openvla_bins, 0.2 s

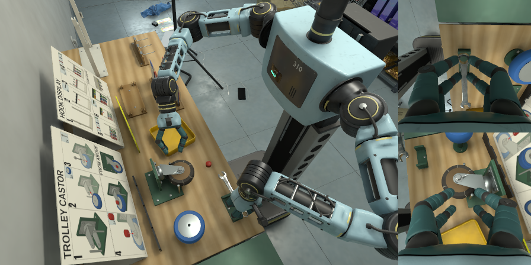R -94 57 876, 11 97 24, -98 14 -11, 34, tips 19 -25 131, 19 25 131, -19 25 131, -19 -25 131. L 134 239 767, -1 58 81, -92 31 -23, 13, tips 19 13 130, 19 -17 131, -19 -13 131, -19 11 130. Base. Camera 1672, 1 -59 -81

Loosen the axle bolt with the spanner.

128 128 128 128 128 128 77 128 128 128 128 128 128 128 128 128 128 128 128 118 127 129 128 124 122 0 128 128 128 128 128 128 128 128 128 128 128 128 128 128 128
